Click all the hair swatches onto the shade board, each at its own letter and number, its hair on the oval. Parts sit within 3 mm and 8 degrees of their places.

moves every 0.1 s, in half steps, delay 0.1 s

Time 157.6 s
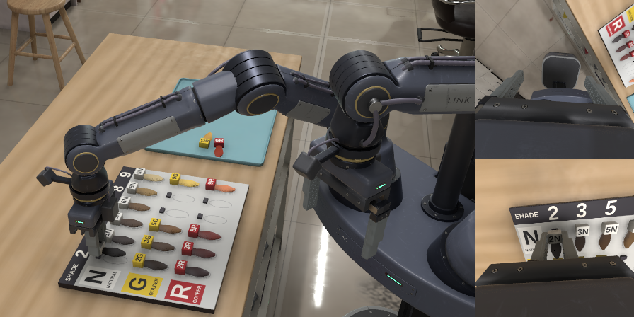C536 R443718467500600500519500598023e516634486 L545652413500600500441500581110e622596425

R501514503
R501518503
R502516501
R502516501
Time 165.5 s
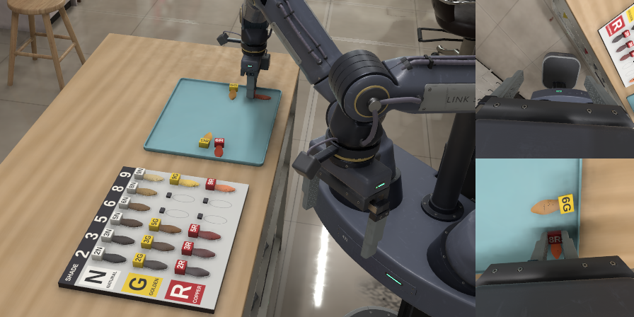C536 R521725628500600500520500598023e522619566 L544652413500600500441500581110e622596425

hold
R503482499
R503464497
R500456487
R497460476
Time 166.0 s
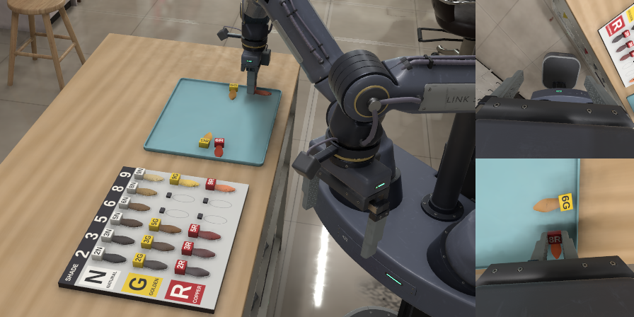C536 R521719627500600500520500598023e525615563 L544652413500600500441500581110e622596425

R492464453
R486466430
R479470404
R475474384
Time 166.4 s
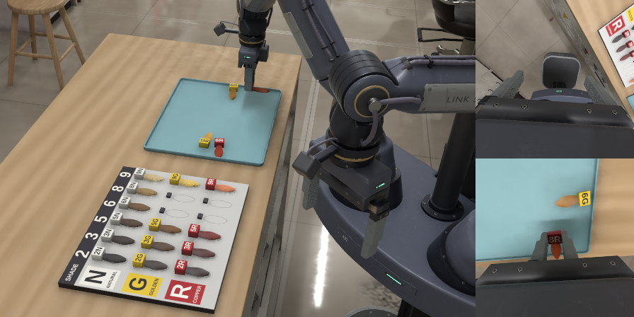C536 R517712613500600500520500598023e535605554 L544652413500600500441500581110e622596425

R474482375e614446486
R472488370
R470494368
R470498368500500500500
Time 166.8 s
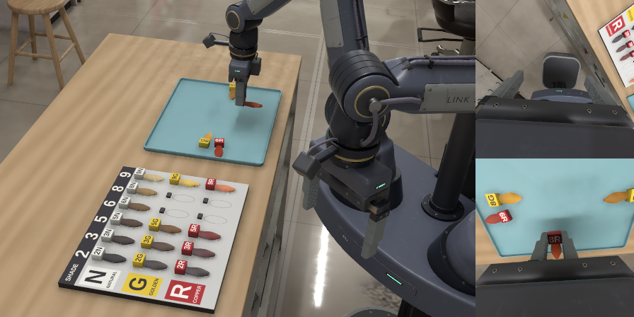C536 R511709586500600500520500598023e558596555 L545652413500600500441500581110e622596425

R472498370
R473498373
R474498371
R472498370
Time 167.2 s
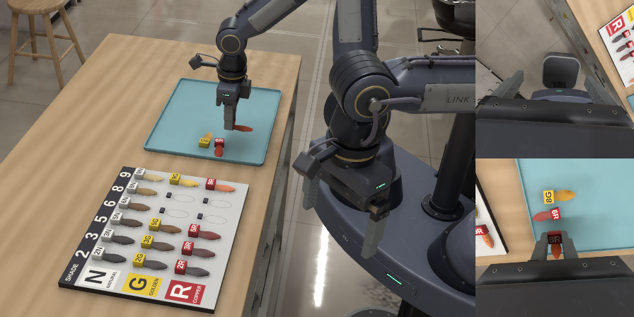C536 R505709559500600501519499598023e562597557 L544652413500600500441500581110e622596425

R472498368
R474500371
R473504373
R473508379
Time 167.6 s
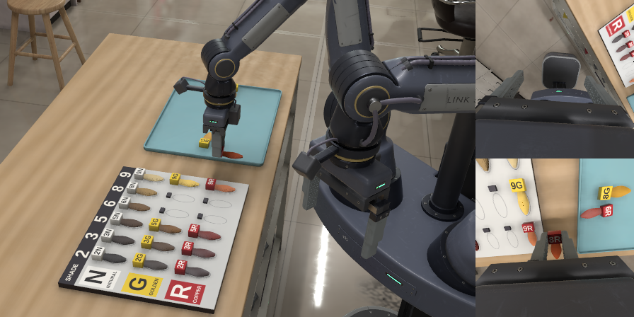C536 R498710531500600501519499598023e551597550 L544652413500600500441500581110e622596425

R477516393498498499500
R482522416
R487526445
R494524468
